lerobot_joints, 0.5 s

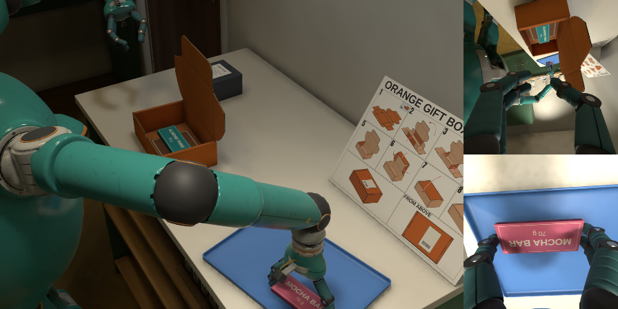R joints 99 99 -125 92 110 -54 -93, 362 -558 17, 0 1 -100, -7 100 1, 126, tips 0 -75 144, 12 70 146, -12 70 145. L joints 87 73 -77 64 -21 92 -19, 495 264 250, -20 -83 -51, 91 -35 21, 30, tips 0 24 146, 12 -23 147, -12 -23 147. Torso joints 479. Base. Camera -221 -1065 947, 50 63 -60, 77 -63 -1
{"right_j1.pos": 99.1, "right_j2.pos": 99.0, "right_j3.pos": -124.6, "right_j4.pos": 92.4, "right_j5.pos": 109.7, "right_j6.pos": -53.7, "right_j7.pos": -92.9, "right_grip.pos": 100, "right_thumb_x.pos": 0.0, "right_thumb_y.pos": -74.8, "right_thumb_z.pos": 144.0, "right_index_x.pos": 11.5, "right_index_y.pos": 70.3, "right_index_z.pos": 145.6, "right_middle_x.pos": -11.5, "right_middle_y.pos": 70.0, "right_middle_z.pos": 145.5, "left_j1.pos": 87.2, "left_j2.pos": 73.2, "left_j3.pos": -76.9, "left_j4.pos": 63.8, "left_j5.pos": -21.5, "left_j6.pos": 92.5, "left_j7.pos": -18.8, "left_grip.pos": 24, "left_thumb_x.pos": 0.0, "left_thumb_y.pos": 24.0, "left_thumb_z.pos": 146.0, "left_index_x.pos": 11.5, "left_index_y.pos": -22.7, "left_index_z.pos": 146.8, "left_middle_x.pos": -11.5, "left_middle_y.pos": -22.8, "left_middle_z.pos": 146.5, "t1.pos": 479.3, "forward.pos": 0.0, "left.pos": 0.0, "turn_left.pos": 0.0}

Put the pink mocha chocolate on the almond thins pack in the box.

{"right_j1.pos": 101.0, "right_j2.pos": 100.8, "right_j3.pos": -123.4, "right_j4.pos": 93.8, "right_j5.pos": 108.3, "right_j6.pos": -56.6, "right_j7.pos": -92.0, "right_grip.pos": 88, "right_thumb_x.pos": 0.0, "right_thumb_y.pos": -60.8, "right_thumb_z.pos": 148.1, "right_index_x.pos": 11.5, "right_index_y.pos": 62.5, "right_index_z.pos": 148.6, "right_middle_x.pos": -11.5, "right_middle_y.pos": 59.4, "right_middle_z.pos": 148.5, "left_j1.pos": 87.3, "left_j2.pos": 73.4, "left_j3.pos": -76.9, "left_j4.pos": 64.0, "left_j5.pos": -21.5, "left_j6.pos": 92.4, "left_j7.pos": -18.8, "left_grip.pos": 24, "left_thumb_x.pos": 0.0, "left_thumb_y.pos": 24.6, "left_thumb_z.pos": 146.5, "left_index_x.pos": 11.5, "left_index_y.pos": -23.1, "left_index_z.pos": 146.9, "left_middle_x.pos": -11.5, "left_middle_y.pos": -23.0, "left_middle_z.pos": 146.9, "t1.pos": 479.2, "forward.pos": 0.0, "left.pos": 0.0, "turn_left.pos": 0.0}
